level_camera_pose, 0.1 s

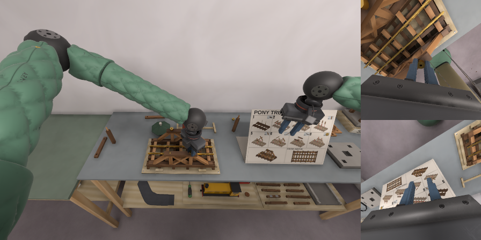R 434 433 389, 0 100 0, -96 0 28, 32. L 50 570 384, 0 100 0, 59 0 -81, 18. Base. Head 1 43. Camera 1596, 0 69 73, 100 0 0
R608608347500600500404500528032 L513642346500600500559500419018 B500500500 E500500

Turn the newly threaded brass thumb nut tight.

L513642346501600500543500410000 E499500
